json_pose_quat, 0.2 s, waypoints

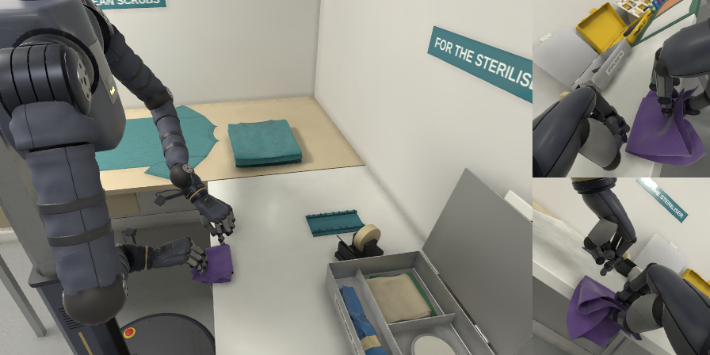R 249 -93 880, 63 -2 -78, 78 -2 63, 1, tips 15 34 125, 22 51 126, 3 50 126, -13 47 122, -28 49 109. L 317 -48 898, 19 -29 -94, -51 79 -34, 0, tips 21 -45 81, 17 -48 125, 6 -44 74, -10 -40 67, -22 -39 60. Base. Camera 236 -794 1611, 23 80 -56, 96 -28 -1
{"right": {"position": [0.249, -0.093, 0.880], "rotation": [0.239, 0.675, 0.658, 0.233], "gripper": 0.001, "thumb": [0.015, 0.034, 0.125], "index": [0.022, 0.051, 0.126], "middle": [0.003, 0.050, 0.126], "ring": [-0.013, 0.047, 0.122], "little": [-0.028, 0.049, 0.109]}, "left": {"position": [0.317, -0.048, 0.898], "rotation": [0.050, -0.280, 0.944, -0.166], "gripper": 0.000, "thumb": [0.021, -0.045, 0.081], "index": [0.017, -0.048, 0.125], "middle": [0.006, -0.044, 0.074], "ring": [-0.010, -0.040, 0.067], "little": [-0.022, -0.039, 0.060]}, "base": [0.000, 0.000, 0.000]}

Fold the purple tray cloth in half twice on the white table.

{"right": {"position": [0.248, -0.092, 0.879], "rotation": [0.272, 0.665, 0.644, 0.264], "gripper": 0.000, "thumb": [0.016, 0.047, 0.121], "index": [0.021, 0.043, 0.123], "middle": [0.004, 0.045, 0.124], "ring": [-0.013, 0.048, 0.121], "little": [-0.028, 0.050, 0.109]}, "left": {"position": [0.316, -0.047, 0.887], "middle": [0.006, -0.044, 0.075]}, "base": [0.000, 0.000, 0.001]}
